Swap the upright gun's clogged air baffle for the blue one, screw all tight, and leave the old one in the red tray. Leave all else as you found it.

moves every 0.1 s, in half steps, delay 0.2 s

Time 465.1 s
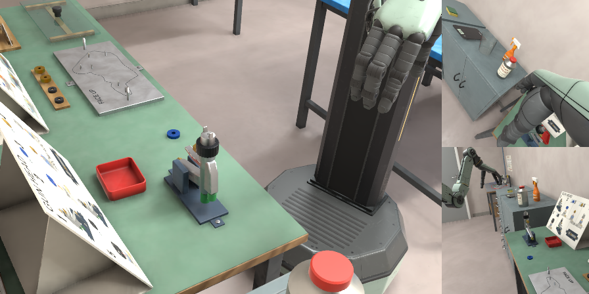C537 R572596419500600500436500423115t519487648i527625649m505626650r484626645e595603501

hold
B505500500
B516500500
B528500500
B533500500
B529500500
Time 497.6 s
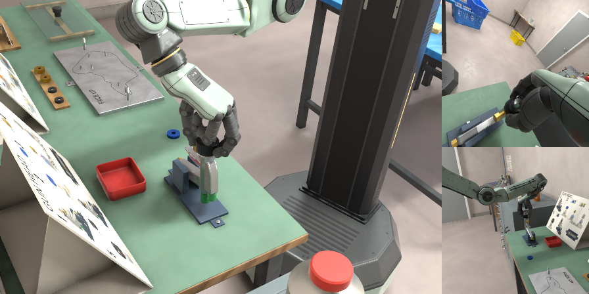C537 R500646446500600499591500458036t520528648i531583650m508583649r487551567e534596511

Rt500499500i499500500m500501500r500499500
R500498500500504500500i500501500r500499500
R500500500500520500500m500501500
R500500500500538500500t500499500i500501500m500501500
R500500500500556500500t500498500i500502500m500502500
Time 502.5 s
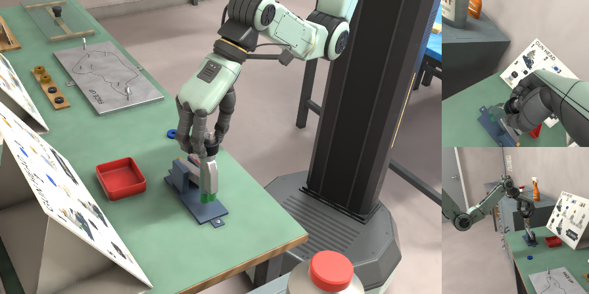C537 R500646446500600501437500422036t519528648i531582650m508583649r487550569e566626531

R500498500500424500500
R500498500500422497500
R500500500500420497500
R500500500499420499500
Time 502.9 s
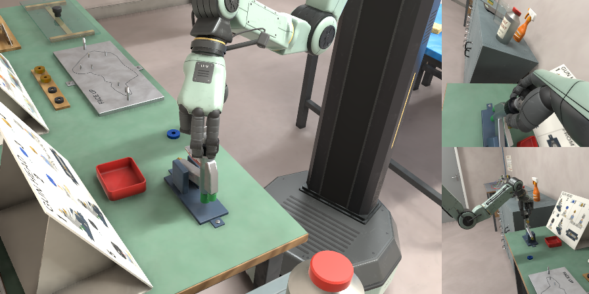C537 R500646446499600501490500400036t519528648i531582650m508583649r487552568e557622530

R500498500500418500500
R500498500500420500500
R500498500501424499500
R500498500501430499500
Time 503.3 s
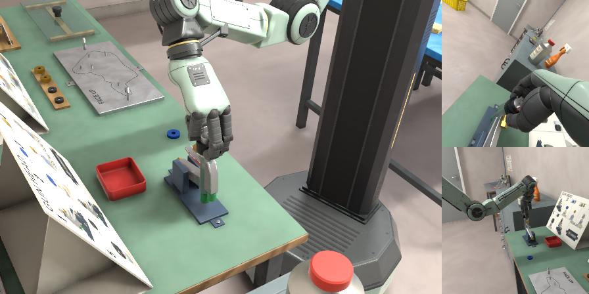C537 R500646446499600500550500414036t519528648i531582650m508583649r487552568e544612522

R500498500500442500500
R500498500500462500500
R501498499500482500500
hold
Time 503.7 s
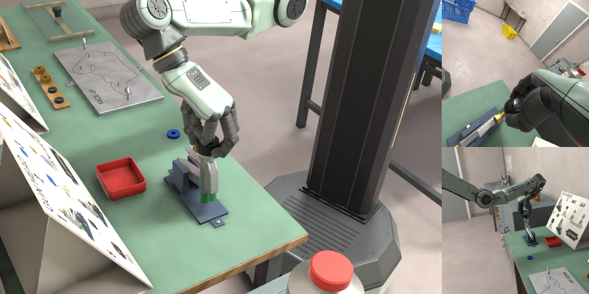C537 R500646446500600500587500451036t520528648i531582650m508583649r487552568e535598513

hold
Rt502515497i499492499m500495499
R500498500500502500500t501506499i499497499m500498499
Rt500499500i500500499m500501500
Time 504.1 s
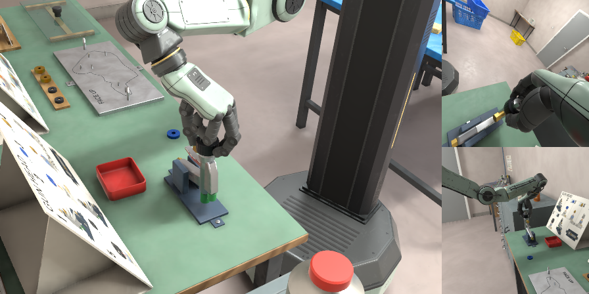C537 R500646446500600500591500458036t520528648i531582650m508583649r487552568e534595511

R500500500500504500500i500501500
R500500500500520500500
R500498500500538500500t500499500i500501500m500501500
R501500501500556500500t500498500i500502500m500503500
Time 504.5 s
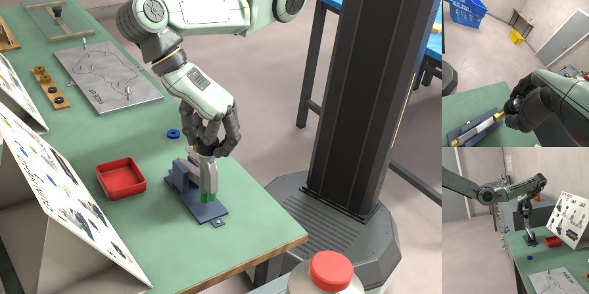C537 R500646446500600500589500455039t520526648i531584650m508584649r487552568e534596511

R500500503500570500500t500496500i500504500m500504500
R500502503500576500500
R501502501499580501500t500499500i500503500m500502500r500498504
R503502500499582501500r500499506
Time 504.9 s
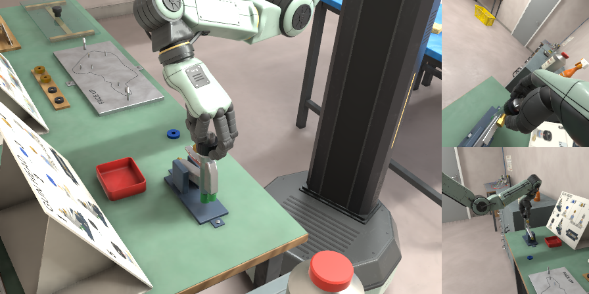C537 R500646446500600501560500420046t519523648i531587650m508588649r487552568e540607519

R501500499500582500500i499501500m500501500r500499506
R500500500500580500500r500499506
R500500500500578503500r500498505
R501502499500576503500r500498504
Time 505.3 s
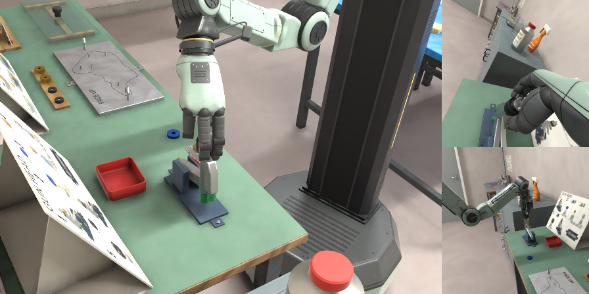C537 R500646446501600500501500400048t519523648i531589650m508589649r487550574e553620528

R503502500501574501500
R501502501501572501500
R499500499501574501500r500500501
R500500500501574501500
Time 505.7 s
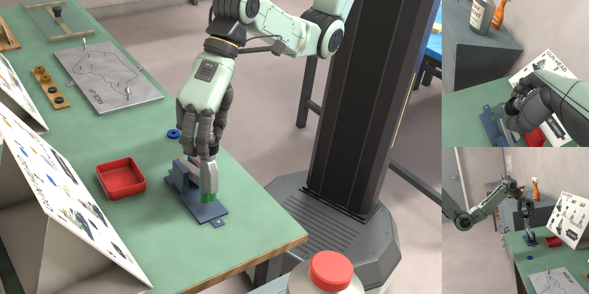C537 R500646446501600500445500416048t519523648i530589650m508589649r487548579e564626531

R501500499501574501500
R501502499501574501500
R500502497503574500500
R499502499503576500500
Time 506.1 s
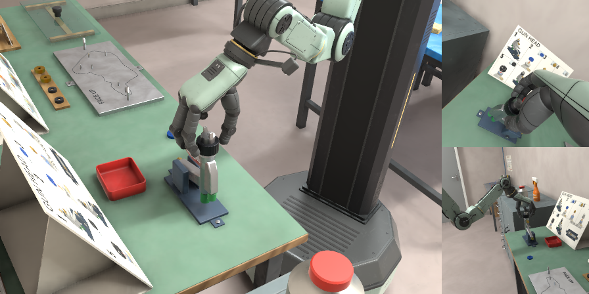C537 R500646446501600499409500460048t519523648i530589650m508589649r487548580e569626528

R499500499504580502500
R501500499503582500500
R501498499503578500500
R501498499504568499500
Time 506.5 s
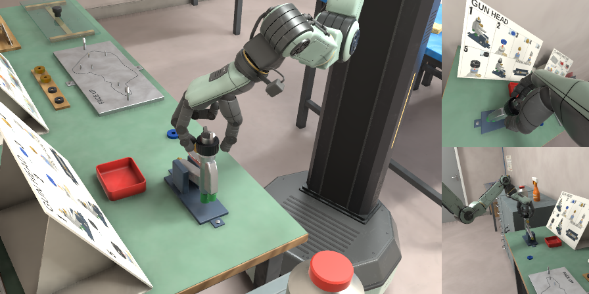C537 R500646446500600499402500519048t519523648i530589650m508589649r487548580e569621517

R501498499504550499500
R500500500503524500500
hold
hold
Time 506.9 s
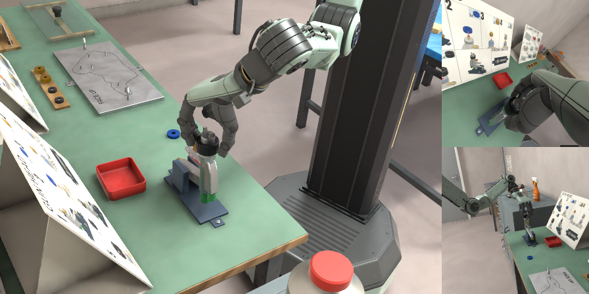C537 R500646446500600500420500560048t519523648i530589650m508589649r487548580e565612506

hold
Rt500503500i500497500m500498500
Rt500505500i500495500m500496500
R500500500500498500500i500495500m500496500
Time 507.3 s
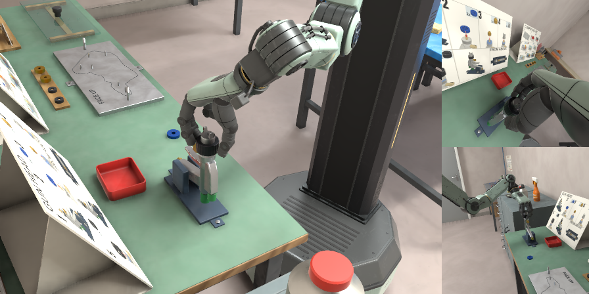C537 R500646446500600500420500560048t519523648i530589650m508589649r487548580e565611505

Rt500504500i500495500m500496500
Rt500499500i501500500m500496500
R500500500500494500500t500502500i500498500m500499500
R500500500500474500500t501510498i499495499m500497499r500501497
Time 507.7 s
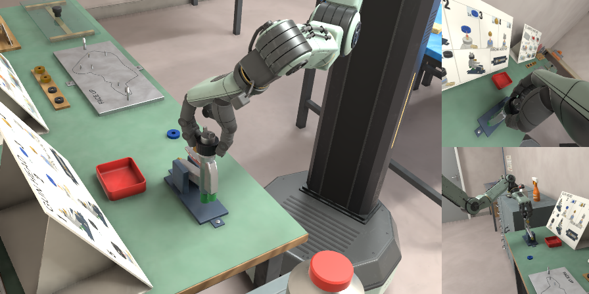C537 R500646446500600500420500559040t519526649i531585650m508585650r487548580e565612505

R501500499500452500500t501517497i499491498m500494498r500500496
R501498501500436500500t501517497m500493498
R501498501499424499500t501517496i499491498m499492498r500500497
R499500501499418499500r500500497
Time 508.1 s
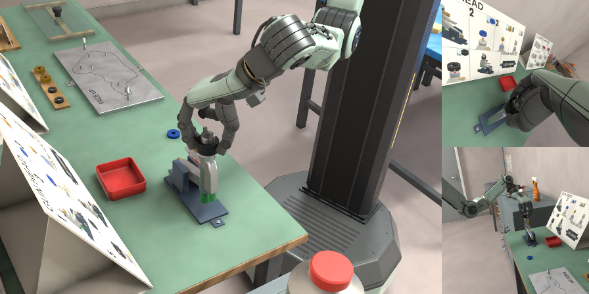C537 R500646446500600501407500536037t520529648i531584650m508585650r487548576e567616509

R499500501499420501500t500516496m500492497r500500497
R500498500499422501500r500501497
R500498500499424499500r500501497
R500500500499426499500
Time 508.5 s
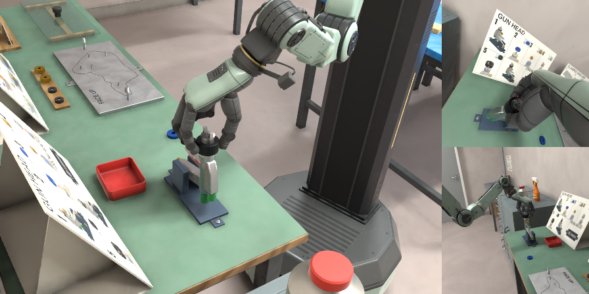C537 R500646446500600501403500476036t520529648i531584650m508584649r487548573e570624522

R500500500497426500500r500501497
R500498500499428499500
R500498500499428499500
R499498499499426499500r500502499
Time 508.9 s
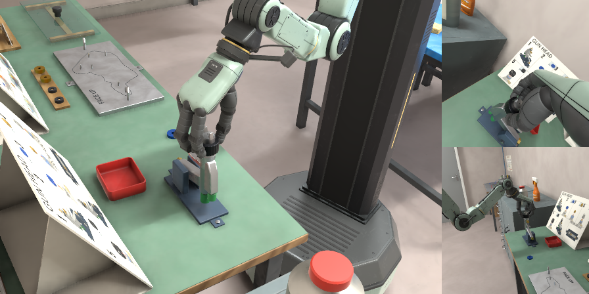C537 R500646446500600501432500427036t520529648i531584650m508584649r487550569e568627530

R500498500499426499500
R500498500499424499500
R499498499499422499500
R499498499500422500500
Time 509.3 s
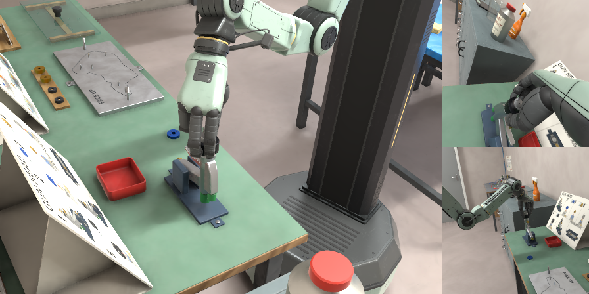C537 R500646446500600500482500402036t520528648i531583650m508584649r487552568e560624531

R500498500500420500500
R499498499501418499500
R499500499501422499500
R501500499501434499500
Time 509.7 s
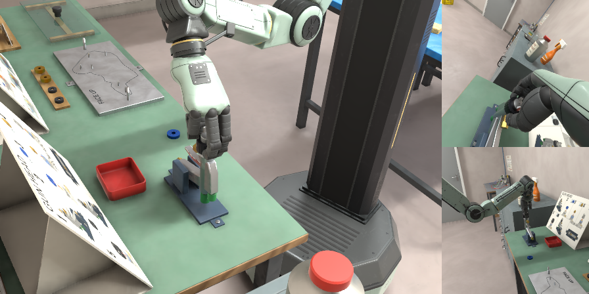C537 R500646446499600500543500410036t520528648i531583650m508584649r487552568e548615525

R501498499501452499500
R501496499501476499500
R501494499
R501494499
